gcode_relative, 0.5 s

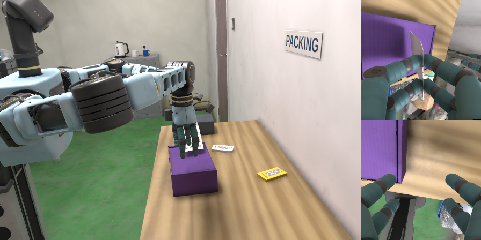R 475 -171 199, 0 0 -100, -1 -100 0, 60, tips 19 -38 131, 19 38 131, -19 39 131, -19 -38 131. L 537 57 189, 2 -76 -65, 5 -65 76, 0, tips 19 7 130, 19 -4 129, -19 -3 129, -19 8 131. Base. Camera 322 -915 548, 18 93 -33, 97 -21 -7

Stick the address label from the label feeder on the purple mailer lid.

T1 G91 G1 X0.1 Y-0.4 Z-0.1 A0.0 B0.0 C0.0 S60.3
T2 G91 G1 X-6.7 Y-27.7 Z-0.2 A-2.5 B-1.0 C-4.5 S0.0
